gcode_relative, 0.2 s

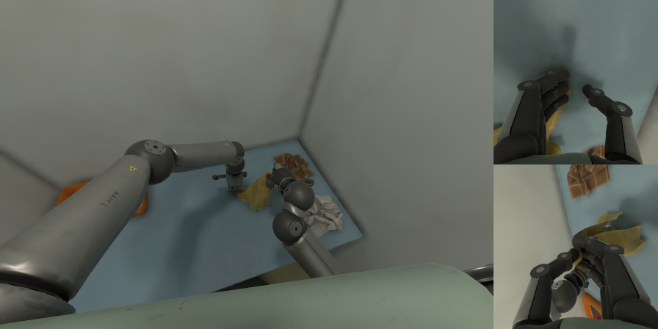R 506 -162 1033, 76 1 -65, -65 2 -76, 0, tips 0 -3 143, 23 5 145, 0 13 147, -23 5 145. L 613 -5 826, 24 4 -97, 97 -2 23, 20, tips 0 20 145, 23 -18 147, 0 -18 147, -23 -18 147. Base. Head -7 52. Camera 130 -10 1590, 61 -7 -79, -12 -99 0

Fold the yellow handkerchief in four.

T2 G91 G1 X0.3 Y-0.2 Z-0.6 A0.0 B0.0 C0.0 S20.3
